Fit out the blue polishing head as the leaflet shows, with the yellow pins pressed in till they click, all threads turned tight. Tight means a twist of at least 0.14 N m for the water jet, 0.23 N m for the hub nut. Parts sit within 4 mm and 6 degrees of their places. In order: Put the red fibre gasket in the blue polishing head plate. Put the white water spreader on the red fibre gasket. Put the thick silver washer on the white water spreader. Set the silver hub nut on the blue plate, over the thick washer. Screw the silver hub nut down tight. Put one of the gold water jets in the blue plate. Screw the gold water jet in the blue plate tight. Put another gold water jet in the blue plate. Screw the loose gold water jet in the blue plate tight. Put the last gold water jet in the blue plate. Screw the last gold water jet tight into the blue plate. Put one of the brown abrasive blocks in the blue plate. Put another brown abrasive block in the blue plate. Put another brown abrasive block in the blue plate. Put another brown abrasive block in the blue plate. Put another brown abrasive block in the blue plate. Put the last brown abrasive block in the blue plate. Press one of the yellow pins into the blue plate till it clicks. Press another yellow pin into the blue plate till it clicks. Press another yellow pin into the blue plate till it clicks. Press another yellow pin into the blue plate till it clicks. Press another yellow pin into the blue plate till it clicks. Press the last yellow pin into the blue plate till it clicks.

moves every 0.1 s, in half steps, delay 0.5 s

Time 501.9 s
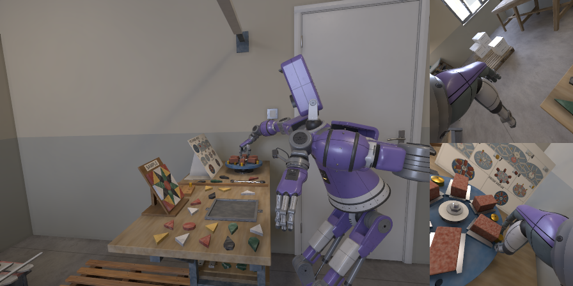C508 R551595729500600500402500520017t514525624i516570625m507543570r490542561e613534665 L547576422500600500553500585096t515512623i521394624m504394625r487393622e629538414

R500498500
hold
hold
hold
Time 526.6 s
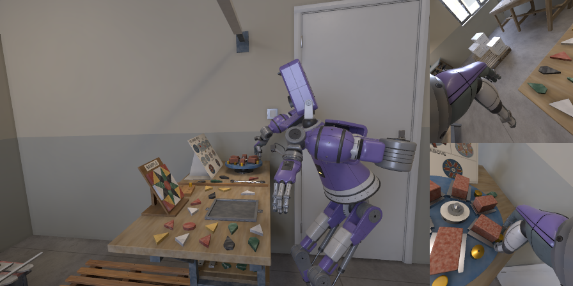C508 R574594709500600500469500595012t515528625i515568625m506543574r490540566e648510677 L551576449500600500553500585096t515512623i521394624m504394625r487393622e633539439

Rt500502499i500499500
Rt500507498i501495498m500500499r500500499
Rt501512497i502492497m500500497r500500497
Rt501514496i502489496
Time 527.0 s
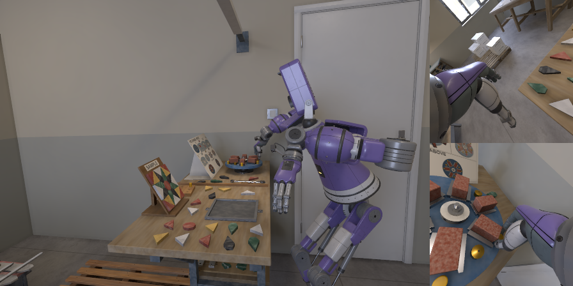C508 R574594709500600500469500595005t515533625i515562626m506543574r490540566e648510677 L551576449500600500553500585096t515512623i521394624m504394625r487393622e633539439

Rm500500497r500500497
Rm500500497r500500497
Ri501490497m500500497
Rt501511497i501492498m500500497r500500497
Rt501508498i501494499m500500497
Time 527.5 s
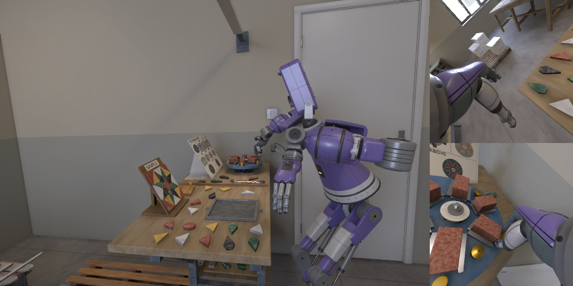C508 R574594709500600500469500595003t515534624i516560625m506543572r490541563e648510677 L551576449500600500553500585096t515512623i521394624m504394625r487393622e633539439

R500506500t501510497i501493498m500500497r500501497
R500512500i501492497m500500497
R500516500t501511497i501491497m500500497r500501498
R500518500t501513496i501489496m500501498r500501499
R500518500t502515495i502487496m500501498r500501499
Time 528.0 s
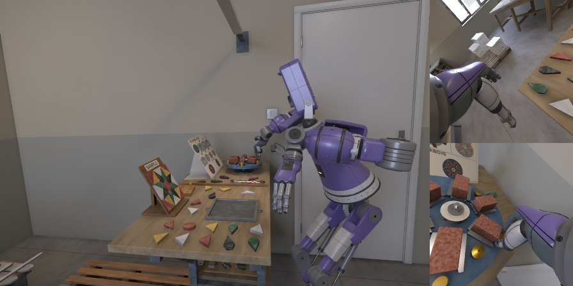C508 R574594709500600500469500595003t515534625i516561625m506544568r490541560e648510677 L551576449500600500553500585096t515512623i521394624m504394625r487393622e633539439

R501516498t502517494i502486495
R501518498t503519494i503484495
R500520500t502520493i503482494
R500520500
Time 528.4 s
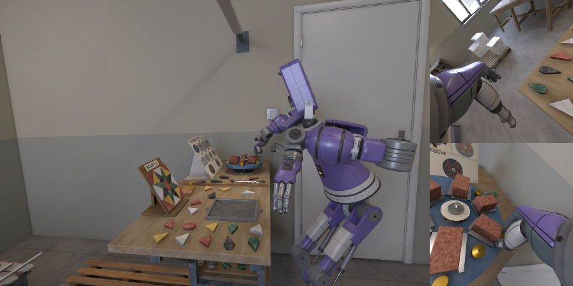C508 R574595709500600501469499595002t515535624i516560625m507544564r490542557e647510678 L551576448500600500553500585096t515512623i521394624m504394625r487393622e633539439

R500520500i503482493
hold
hold
R500508500t501510497i501491497
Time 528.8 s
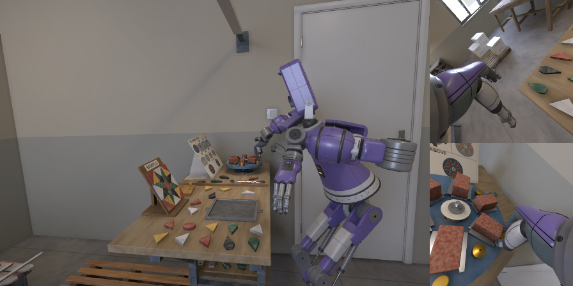C508 R574596709500600501469499595002t515535624i516560625m507545563r490543556e647511678 L551577448500600500553500585096t515512623i521394624m504394625r487393622e633539439

R500498500t499500500i499500500
R500498500t500499500i500501500
R500498500t500499500i500501500
R500498500499500502500t500499500i500502500
R500494500t500498500i500502500
R500472500t500492500i500507500m500499504r500499504
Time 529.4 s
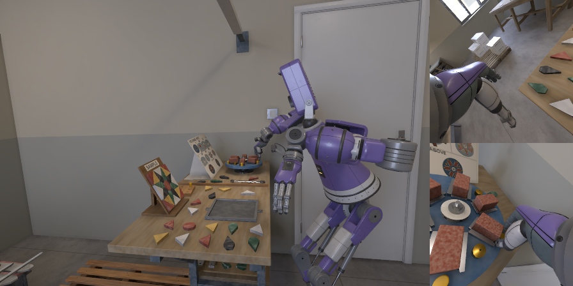C508 R574595709500600501469499595003t515535624i516561625m507545563r490543556e647510678 L551577448500600500553500585096t515512623i521394624m504394625r487393622e633539439

R497448498500498500500t500492500r500499505
R480436483500492500500i499504500m500500506r500499505
R459440464500484500500m500500506r500499505
R433464443500474500500m500500506r500499505
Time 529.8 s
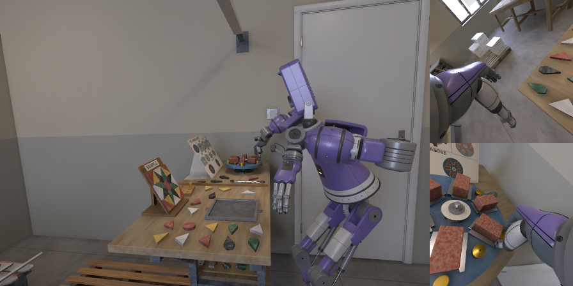C508 R573595709500600500469500595006t515533625i516563625m507545563r490543556e648510677 L551576449500600500553500585096t515512623i521394624m504394625r487393622e633539439

R414488427500466500500m500499504e454514531
R404500420500464500500m500500502e440526541
R402500416500462500500m500500502e430530541
R402502416500462500500
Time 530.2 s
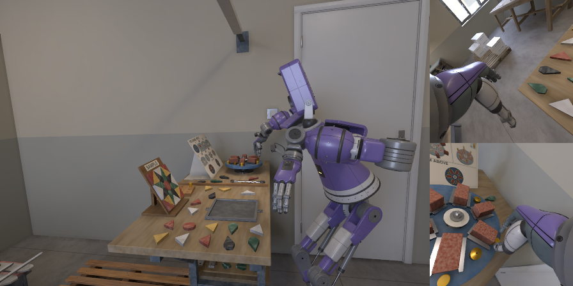C508 R571584706499600500465500594017t515525624i515569625m507544568r490541562e648505674 L551576449500600500553500585096t515512623i521394624m504394625r487393622e633539439

R402500416500462500500
R404502418499462502500
R404502418499462502500
R404504418499462502500
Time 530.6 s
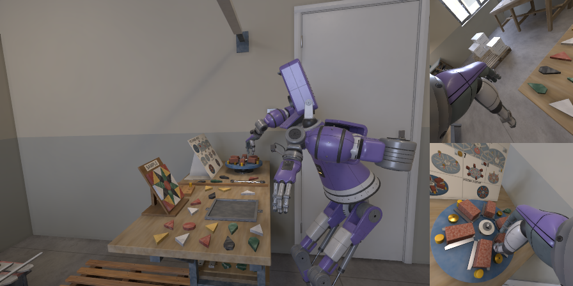C508 R553581691500600500444500583017t515524624i515569625m507543573r490540566e636509682 L551576449500600500553500585096t515512623i521394624m504394625r487393622e633538439

R402506416500462500500
R403510419500462500500
R404514418499462502500
R406520419499464502500e397608469
